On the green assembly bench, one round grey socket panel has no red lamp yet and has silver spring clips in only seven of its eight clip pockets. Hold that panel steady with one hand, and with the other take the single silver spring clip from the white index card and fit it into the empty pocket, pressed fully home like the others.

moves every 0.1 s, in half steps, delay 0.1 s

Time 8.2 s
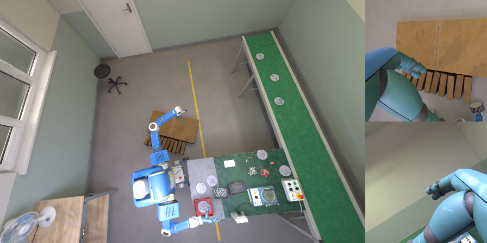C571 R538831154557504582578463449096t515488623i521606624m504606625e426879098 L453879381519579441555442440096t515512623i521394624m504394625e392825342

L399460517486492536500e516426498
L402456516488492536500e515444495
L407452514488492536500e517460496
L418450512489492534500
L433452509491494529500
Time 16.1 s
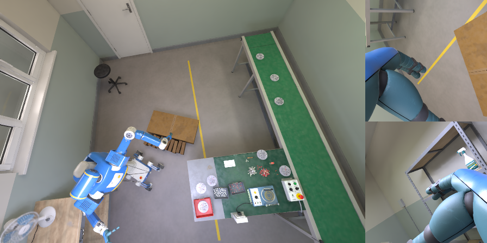C571 R326831099597504522522463410096t515488623i521606624m504606625e204879134 L417860326447572544418468453096t515512623i521394624m504394625e351782318

B496500499
B491500500
B482500500
B474501501
B466501501
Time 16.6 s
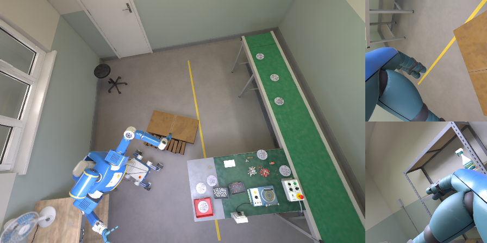C571 R321832100598505521522464409096t515488623i521606624m504606625e199879137 L415861326447572545418468453096t515512623i521394624m504394625e348782320

B459501500
B453501500
B448501501
B442501501
B438501501
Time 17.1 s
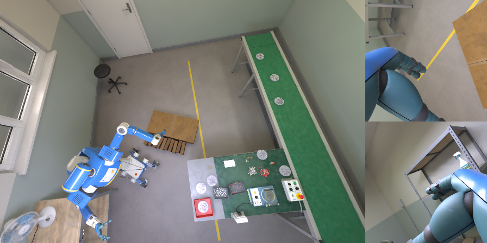C571 R304831111598504522522464409096t515488623i521606624m504606625e181879148 L398861336447572545418468453096t515512623i521394624m504394625e329782331

B432502501
L493496502 B430502501
B428502500
B426502500
B424502501
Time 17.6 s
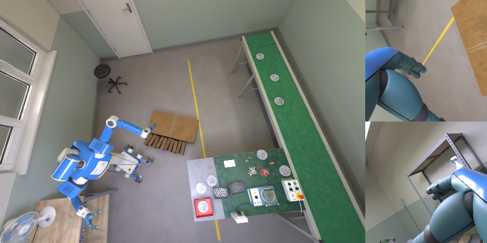C571 R272831131597504522522463410096t515488623i521606624m504606625e151879166 L365860357447572544418468453096t515512623i521394624m504394625e299782349

B424502501
B425501501
B427501501
B429501501
B431502501
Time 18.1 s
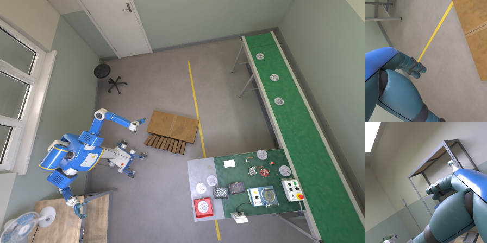C571 R238831151597504522522463410096t515488623i521606624m504606625e118879185 L331860377447572544418468453096t515512623i521394624m504394625e265782369

B436502501
B440502501
B446501500
B453501500
B458501500
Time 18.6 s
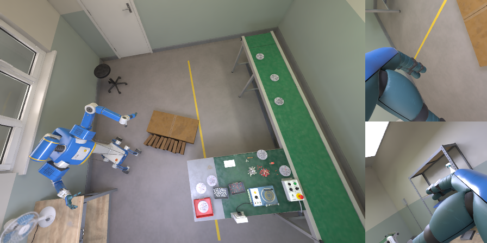C571 R213831167597504522522463410096t515488623i521606624m504606625e090879202 L304860393447572544418468453096t515512623i521394624m504394625e237782386

B465501501
B471501501
B479500500
B487500500
hold
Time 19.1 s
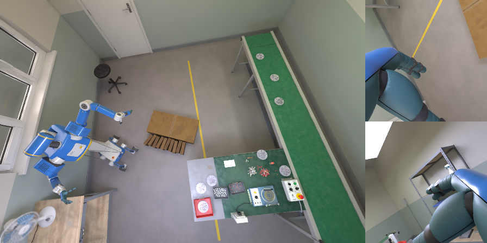C571 R195831177597504522522463410096t515488623i521606624m504606625e075879211 L287860403447572544418468453096t515512623i521394624m504394625e221782395

B498503500
B497508500
B493514500
B490520500
B486526500
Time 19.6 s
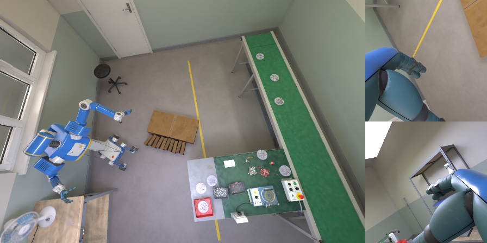C571 R195832179597504523523464409096t515488623i521606624m504606625e074879215 L286860405446572544418468452096t515512623i521394624m504394625e220782399

B483531500
B481536500
B479540500
B476545500
B474550500
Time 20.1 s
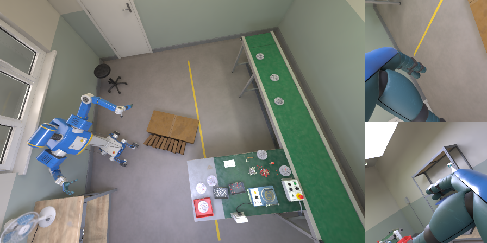C571 R195831199597504523523464410096t515488623i521606624m504606625e075879233 L287860425446572544418468452096t515512623i521394624m504394625e221782418

B472553500
B470557500
B469559500
B467563501
B466565501
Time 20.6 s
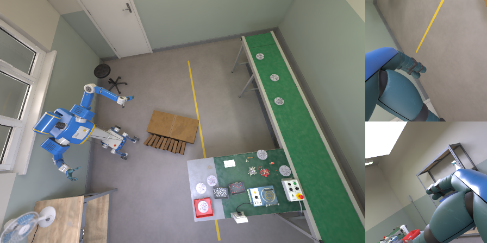C571 R196831230597504523522464410096t515488623i521606624m504606625e075879265 L287860457446572544418468452096t515512623i521394624m504394625e221782450

B465567500
B465568500
B464568500
B464568500
B464568500
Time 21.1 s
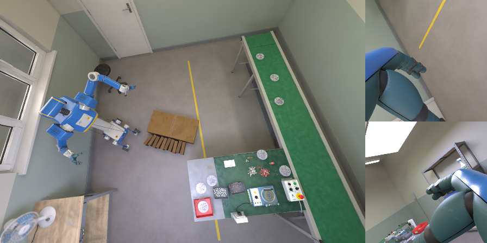C571 R197831270597504523523464410096t515488623i521606624m504606625e077879304 L288860497446572544418468452096t515512623i521394624m504394625e222782489

B465567501
B466564501
B467563500
B468560500
B469559500
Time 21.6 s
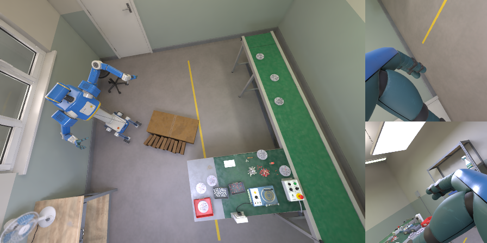C571 R199831309597504523523463410096t515488623i521606624m504606625e078879343 L289861536446572544418468452096t515512623i521394624m504394625e223782528

B471554500
B474550500
B475547500
B478542500
B480537500
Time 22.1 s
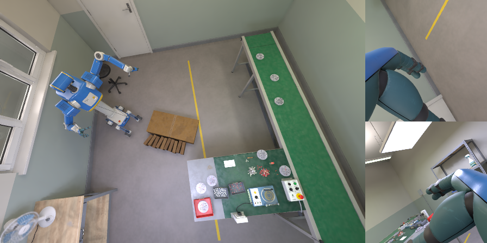C571 R199831341597504523523463410096t515488623i521606624m504606625e078879374 L290861568446572544418468452096t515512623i521394624m504394625e224781559

B483532501
B486527501
B489521500
B492516500
B495510500
